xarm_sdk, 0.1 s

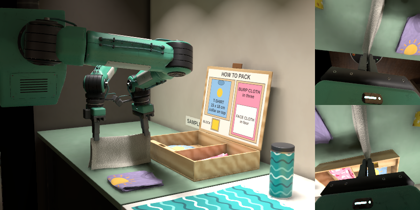R 502 72 126, 14 0 -99, -7 100 -1, 4. L 291 61 127, 0 0 -100, 6 -100 0, 6. Base. Camera -74 -1432 493, 38 91 -15, 92 -39 0
right.set_servo_cartesian([502.2, 71.6, 126.4, -179.5, 8.2, -175.8])
right.set_gripper_position(33)
left.set_servo_cartesian([291.2, 61.3, 127.0, 179.8, 0.2, 3.2])
left.set_gripper_position(45)
base.move(0.0, 0.0, 0.0)

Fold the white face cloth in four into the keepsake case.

right.set_servo_cartesian([504.3, 56.4, 136.8, -179.5, 8.1, -175.1])
right.set_gripper_position(23)
left.set_servo_cartesian([291.7, 43.2, 136.9, 180.3, 0.5, 4.0])
left.set_gripper_position(52)
base.move(0.0, -0.1, 0.0)
